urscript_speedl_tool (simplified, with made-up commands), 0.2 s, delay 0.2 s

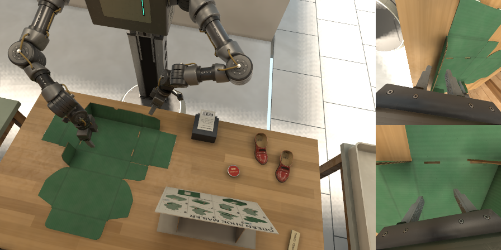R -397 1101 500, 9 99 -8, 0 8 100, 73. L -118 1030 624, -43 88 -23, -21 -34 -92, 35. Base. Camera 1144, 4 88 47, 100 -5 0

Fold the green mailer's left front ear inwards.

right: speedl(in_tool([0.006, 0.008, 0.054, 0.00, -0.02, 0.12]), a=5)
right: rq_move(47)
left: speedl(in_tool([0.004, -0.011, 0.000, 0.00, 0.00, 0.00]), a=5)
left: rq_move(163)
set_base([0.000, 0.000, 0.00])
